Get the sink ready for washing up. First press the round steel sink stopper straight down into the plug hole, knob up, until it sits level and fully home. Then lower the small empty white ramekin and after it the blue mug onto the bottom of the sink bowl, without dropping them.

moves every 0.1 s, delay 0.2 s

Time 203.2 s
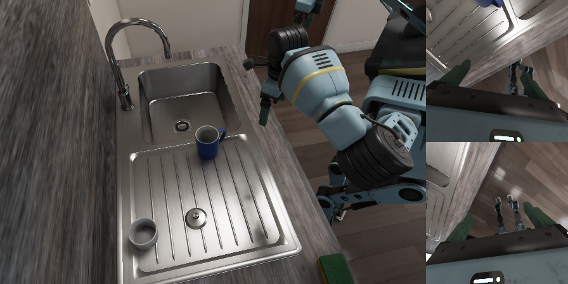C552 R574635474500600501553500585110e633594523 L542647394501600500554500584110e574608325

hold
R500503500e497508503 L500503500
R499510500e491522506 L500510500e499508501
R499518501500500499500e487535508 L499517501499500499500e498515501
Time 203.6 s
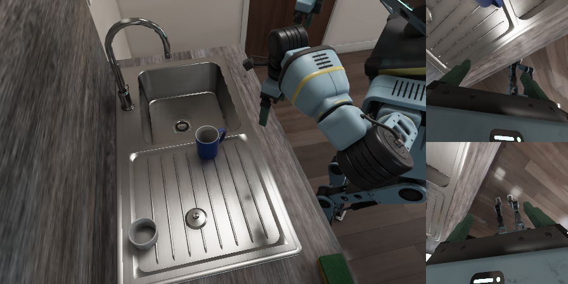C552 R574635474500600501553500585110e633594523 L542647394500600500554500584110e574608325

R499523501e486540508 L499522501e497521501
R499527501e487541508 L500526500e498525499
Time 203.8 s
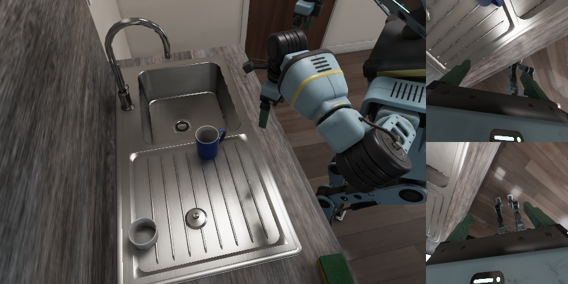C552 R574639474500600500553500585110e629603525 L542651394501600499554500584110e573611326

R500522500e490534505 L500522499e499524498
R501520499e492531503 L500520500e498523499
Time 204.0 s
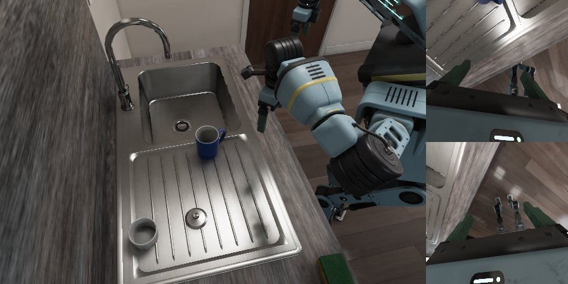C552 R574645474500600500553500585110e627612527 L542657394501600499554500584110e573617326

R500519500e493528502 L500519500e498522499
R500519500e494526502 L500518500e499521499
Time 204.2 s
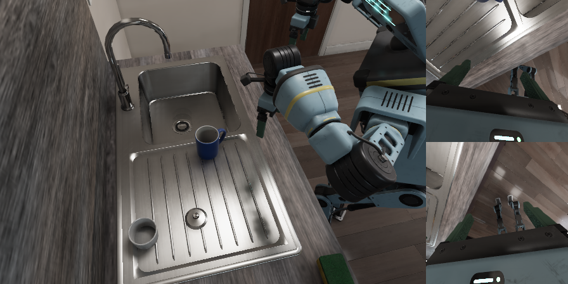C552 R574648474500600500553500585110e626616527 L542661394501600499554500584110e572619325

R500519500e494527502 L500519500e499522499
R501520500e493529502 L500520500e499523499
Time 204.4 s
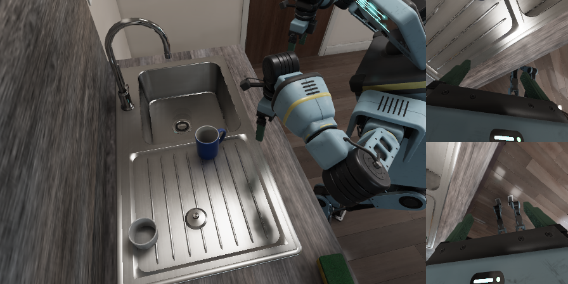C552 R574653474500600500553500585110e624622528 L542665394501600499554500584110e572624325

R500520500e493530502 L500521500e499524499
R500518500e493528500 L501518500501500501500e499523499
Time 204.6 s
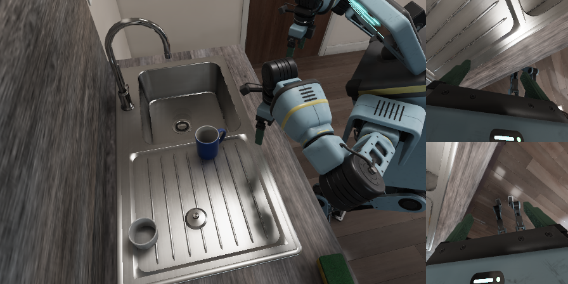C552 R574657474500600500553500585110e623628528 L542670394501600499554500584110e572629325

R501513499e493524499 L501513500e500518499
R501505499501500501500e495514498 Le501508500
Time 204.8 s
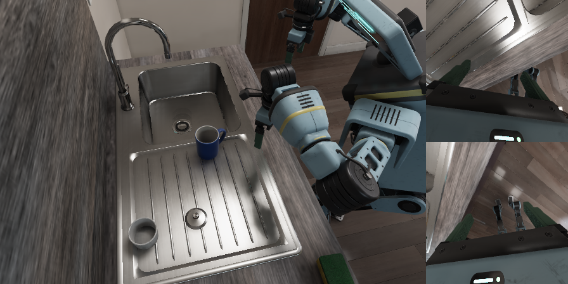C552 R574662474500600500553500585110e621635529 L542674394501600499554500584110e571634325

hold
R500500500500500500500
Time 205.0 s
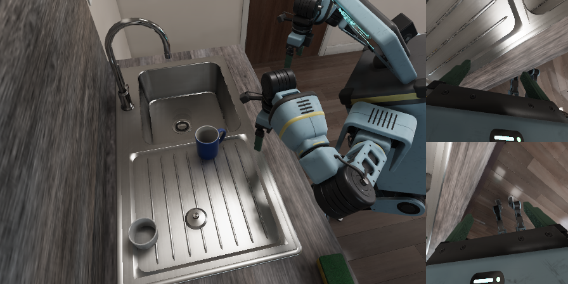C552 R574664474500600500553500585110e620640528 L542676394500600500554500584110e571639325

hold
hold
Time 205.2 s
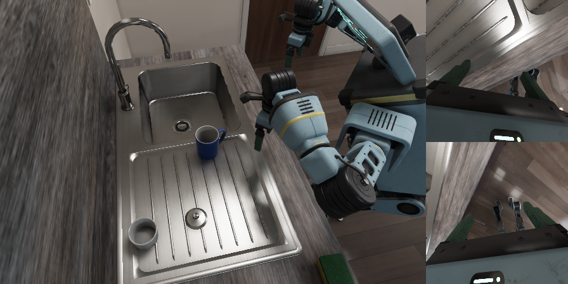C552 R574664474500600501553500585110e619641528 L542676394500600500554500584110e571639325

L505490493500496501460
L510478486501492502460
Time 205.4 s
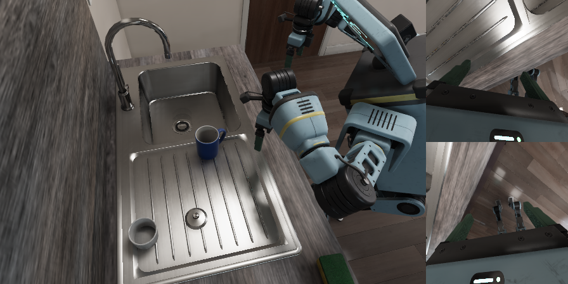C552 R574664474500600501553500585110e619641528 L542676394500600500554500584110e571639325

L510472481503489504460
L507472477503485505468e514506487
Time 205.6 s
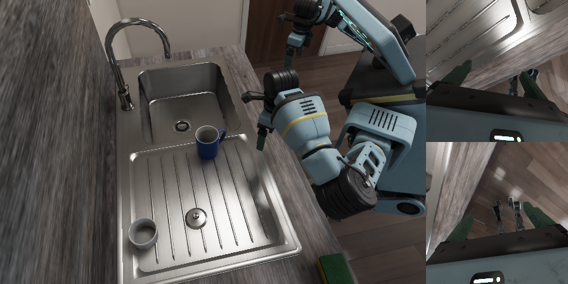C552 R574664474500600501553500585110e619642528 L544671391499600501549500587091e573640323

L502478477502483505500e516502488
L498485479502483506500e514503490
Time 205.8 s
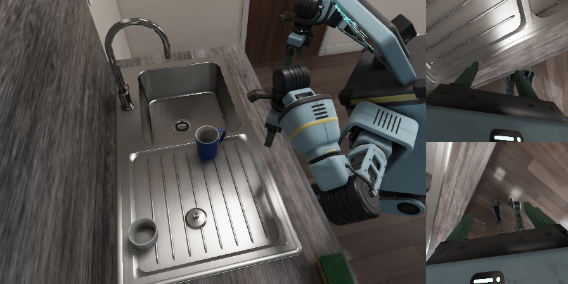C552 R574664474500600501553500585110e619642528 L546666387495600503542500591070e574642321

L492491479501483506500e511505491
L487496479501483506500e509506492
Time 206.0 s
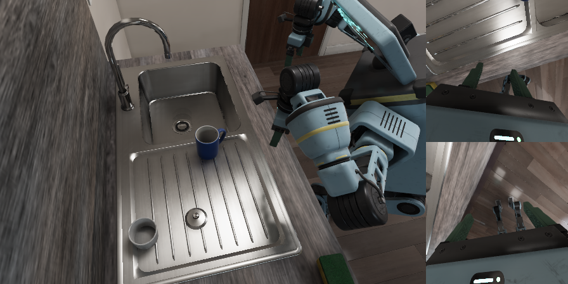C552 R574664474500600501553500585110e619642528 L546661381490599503526499597059e579643317

L483501480500483506500e508506493
L480505481500483507500e508506494
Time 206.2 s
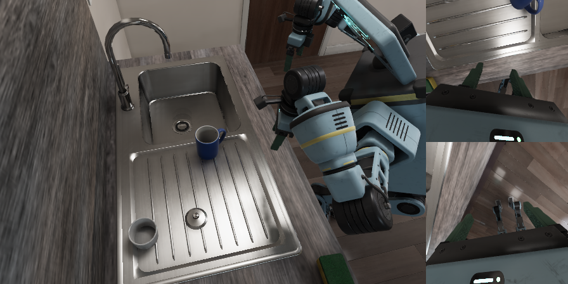C552 R574664474500600501553500585110e619641528 L544660378486599503517500599059e580644316

L477509481500483507500e511502494
L474513480499484507500e515495494
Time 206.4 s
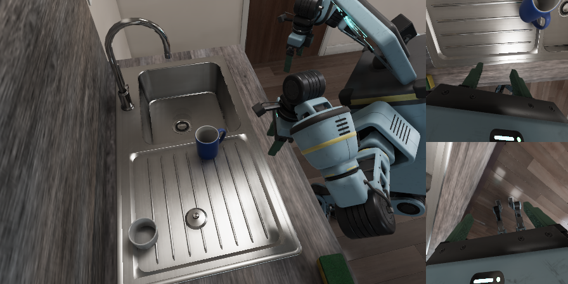C552 R574664474500600501553500585110e619641528 L540661373481598501503500600059e582645315

L471516479498484507500e518487496
L470517479498483506500e516483499
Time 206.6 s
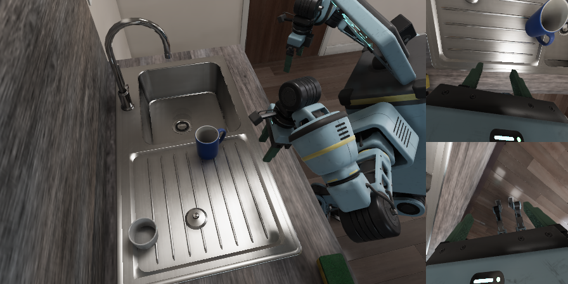C552 R574664474500600501553500585110e619641528 L533664368475597497488500599059e586645313

L469517479498483506500e508488501
L468518479498483507500
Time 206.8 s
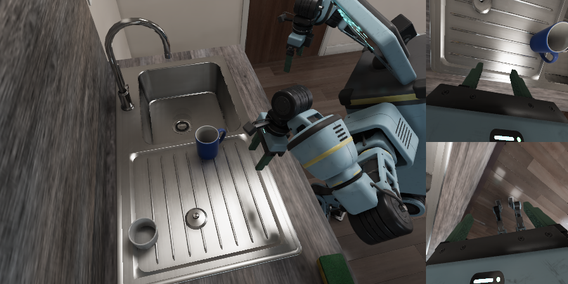C552 R574664474500600501553500585110e619641528 L528667364472596493478500598059e588644312

R500500500 L467520478498483507500
L466520477497483506500
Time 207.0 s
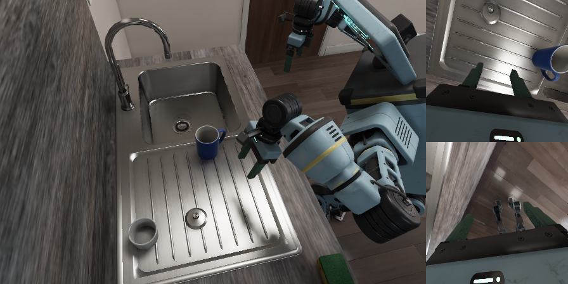C552 R574664474500600501553500585110e619641528 L521671360469594488465500594059e590641313

L464521475496484506500
L462522474496484506500
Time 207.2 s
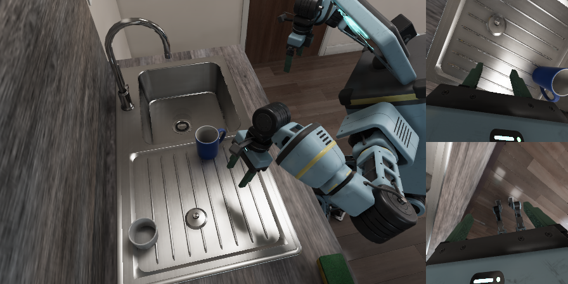C552 R574664474500600501553500585110e619641528 L512676353466592480450500587059e587642314

L462523474497485505500
L464522476497488504500
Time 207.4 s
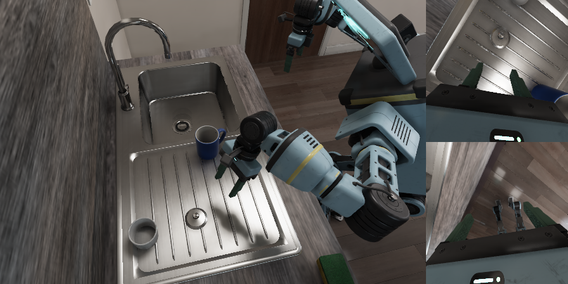C552 R574664474500600501553500585110e619641528 L506680349465590475443500582059e586642314

L472518482498493503500
L481512488
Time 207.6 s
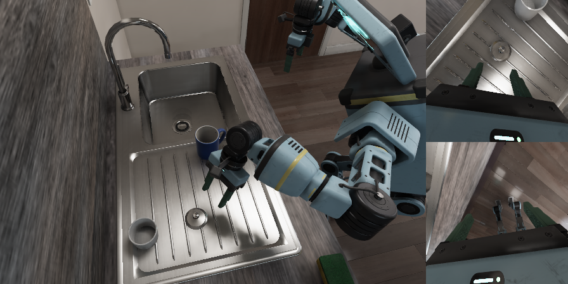C552 R574664474500600501553500585110e619641528 L498685343465589469434500575059e581644316

L490506494
L497502499500500500500
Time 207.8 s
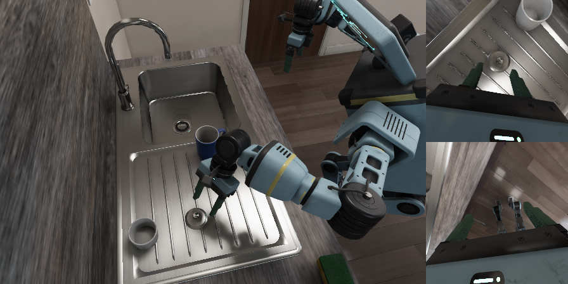C552 R574664474500600501553500585110e619641528 L491689338465588467431500572059e577647317

hold
hold
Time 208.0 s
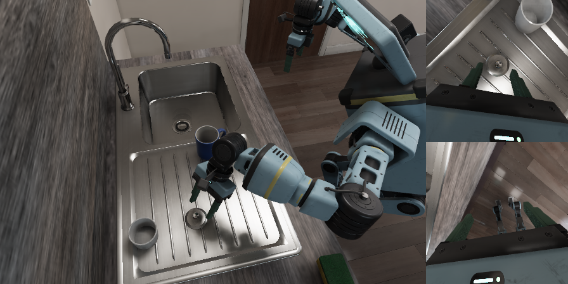C552 R574664474500600501553500585110e619641528 L490689338465587467431500572059e577647318

L500500500
hold
hold
